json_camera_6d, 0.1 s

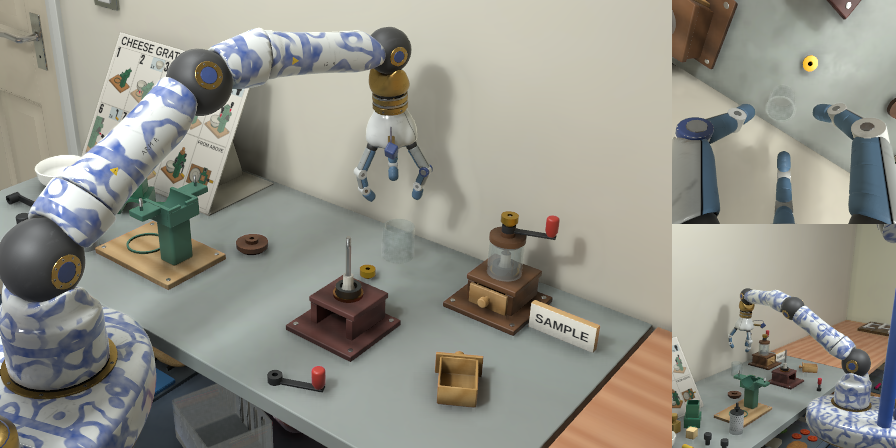R 101 -66 1588, 7 85 52, -84 -24 49, 74, tips 0 -45 146, 39 23 146, -39 22 146. Base. Camera 1708, 0 -88 -47
{"arm": {"position": [0.101, -0.066, 1.588], "rotation": [-0.540, 0.471, -0.698, -0.839, -0.236, 0.490], "gripper": 0.074, "thumb": [0.000, -0.045, 0.146], "index": [0.039, 0.023, 0.146], "middle": [-0.039, 0.022, 0.146]}, "base": [0.000, 0.000, 0.000]}

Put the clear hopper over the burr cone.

{"arm": {"position": [0.111, -0.045, 1.626], "rotation": [-0.550, 0.483, -0.682, -0.831, -0.241, 0.501], "gripper": 0.075, "thumb": [0.000, -0.046, 0.147], "index": [0.039, 0.023, 0.146], "middle": [-0.039, 0.023, 0.146]}, "base": [0.000, 0.000, 0.000]}
